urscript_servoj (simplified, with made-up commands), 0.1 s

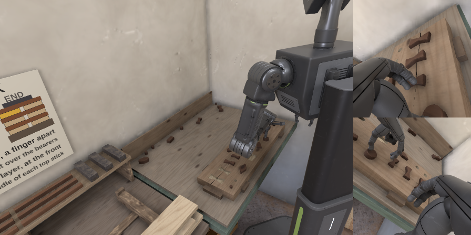R joints -43 47 -6 137 22 -43 9, 271 -213 155, 4 2 -100, 86 50 5, 50, tips 13 8 104, 20 70 105, 5 71 106, -9 34 56, -18 33 50. L joints 1 17 -54 108 -12 -60 35, 352 -25 89, 6 -3 -100, -89 44 -7, 51, tips 13 -7 104, 20 -70 105, 5 -71 105, -8 -34 56, -18 -33 50. Torso joints 905. Base. Camera -579 680 837, 86 -17 -47, -25 -96 -11
right: servoj([-0.7468, 0.8282, -0.1068, 2.3965, 0.3815, -0.7527, 0.1632])
right: rq_move(96)
right: set_thumb([0.013, 0.008, 0.104])
right: set_index([0.020, 0.070, 0.105])
right: set_middle([0.005, 0.071, 0.106])
right: set_ring([-0.009, 0.034, 0.056])
right: set_little([-0.018, 0.033, 0.050])
left: servoj([0.0189, 0.2898, -0.9508, 1.8792, -0.2077, -1.0431, 0.6163])
left: rq_move(95)
left: set_thumb([0.013, -0.007, 0.104])
left: set_index([0.020, -0.070, 0.105])
left: set_middle([0.005, -0.071, 0.105])
left: set_ring([-0.008, -0.034, 0.056])
left: set_little([-0.018, -0.033, 0.050])
set_torso([0.905])
set_base([0.000, 0.000, 0.0000])

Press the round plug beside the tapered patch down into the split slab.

right: servoj([-0.7456, 0.8272, -0.1085, 2.3948, 0.3808, -0.7520, 0.1625])
right: set_thumb([0.013, 0.008, 0.105])
right: set_index([0.020, 0.071, 0.105])
left: servoj([0.0054, 0.3022, -0.9502, 1.8871, -0.2146, -1.0340, 0.6216])
left: rq_move(96)
left: set_thumb([0.013, -0.008, 0.104])
left: set_middle([0.005, -0.070, 0.105])
left: set_ring([-0.008, -0.034, 0.055])
set_base([0.000, 0.000, 0.0001])
